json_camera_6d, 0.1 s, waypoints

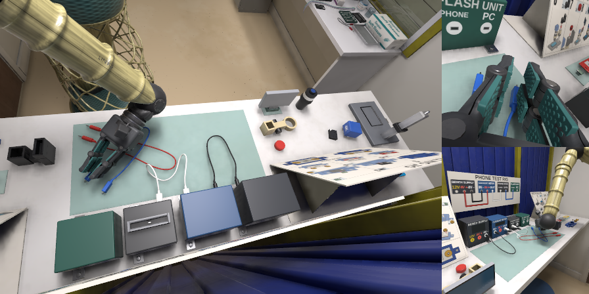R -326 57 550, -58 80 -11, -81 -59 -3, 17. Base. Camera 1426, 20 -44 -88
{"arm": {"position": [-0.326, 0.057, 0.550], "rotation": [0.089, -0.069, -0.994, -0.807, -0.590, -0.032], "gripper": 0.017}, "base": [0.000, 0.000, 0.000]}

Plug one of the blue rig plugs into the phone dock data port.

{"arm": {"position": [-0.319, 0.066, 0.553], "rotation": [0.196, 0.010, -0.981, -0.761, -0.629, -0.158], "gripper": 0.017}, "base": [0.000, 0.000, 0.000]}
